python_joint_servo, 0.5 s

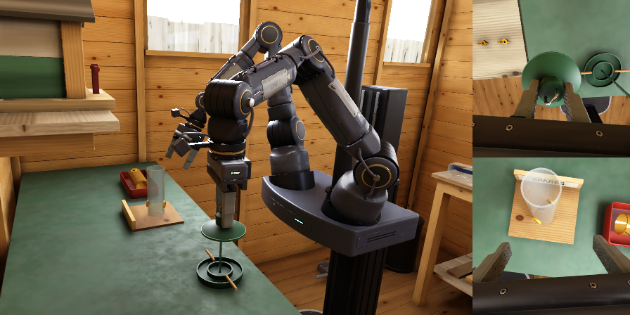R joints -26 9 -48 124 1 18 142, 425 -324 187, 46 2 -89, 20 -98 7, 110. L joints -40 52 -77 78 32 77 141, 529 261 249, -1 0 -100, -17 -99 0, 32. Torso joints 538. Base. Camera 816 827 550, -46 -85 -28, -88 46 5
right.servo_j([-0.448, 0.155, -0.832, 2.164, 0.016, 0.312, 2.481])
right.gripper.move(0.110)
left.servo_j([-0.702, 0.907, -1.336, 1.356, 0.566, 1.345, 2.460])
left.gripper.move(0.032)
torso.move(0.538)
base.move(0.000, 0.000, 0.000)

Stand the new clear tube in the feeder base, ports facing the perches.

right.servo_j([-0.366, 0.280, -0.693, 2.076, 0.223, 0.269, 2.500])
left.servo_j([-0.702, 0.906, -1.336, 1.356, 0.565, 1.346, 2.460])
left.gripper.move(0.000)
